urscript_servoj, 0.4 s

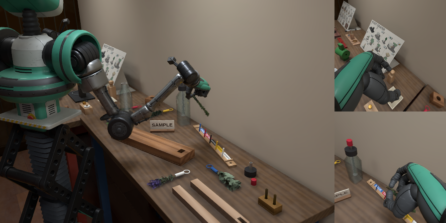R joints 8 17 64 115 49 -104 -10, 329 -518 225, 26 36 -90, 92 -38 11, 0, tips 18 35 106, 19 56 108, 6 44 68, -10 42 60, -21 40 54. L joints 25 23 -1 126 26 -86 66, 532 201 335, 42 -59 -69, -84 -54 -4, 32, tips 15 -14 124, 15 -79 126, 7 -43 74, -10 -40 66, -21 -39 59. Torso joints 343. Base. Camera -933 -1058 724, 82 43 -38, 45 -89 -4
servoj([0.1434, 0.2960, 1.1201, 2.0145, 0.8575, -1.8102, -0.1711]) # right
rq_move(255) # right
set_thumb([0.018, 0.035, 0.106]) # right
set_index([0.019, 0.056, 0.108]) # right
set_middle([0.006, 0.044, 0.068]) # right
set_ring([-0.010, 0.042, 0.060]) # right
set_little([-0.021, 0.040, 0.054]) # right
servoj([0.4285, 0.4019, -0.0215, 2.1939, 0.4488, -1.4981, 1.1586]) # left
rq_move(170) # left
set_thumb([0.015, -0.014, 0.124]) # left
set_index([0.015, -0.079, 0.126]) # left
set_middle([0.007, -0.043, 0.074]) # left
set_ring([-0.010, -0.040, 0.066]) # left
set_little([-0.021, -0.039, 0.059]) # left
set_torso([0.343])
set_base([0.000, 0.000, 0.0000])

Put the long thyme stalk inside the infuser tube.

servoj([0.1435, 0.2938, 1.1159, 2.0208, 0.8547, -1.8099, -0.1669]) # right
rq_move(254) # right
set_thumb([0.018, 0.037, 0.105]) # right
set_index([0.020, 0.053, 0.106]) # right
set_little([-0.021, 0.040, 0.055]) # right
servoj([0.4268, 0.4028, -0.0170, 2.1884, 0.4524, -1.4935, 1.1550]) # left
rq_move(171) # left
set_index([0.015, -0.080, 0.125]) # left
set_middle([0.007, -0.043, 0.075]) # left
set_base([0.005, 0.009, 0.0104])
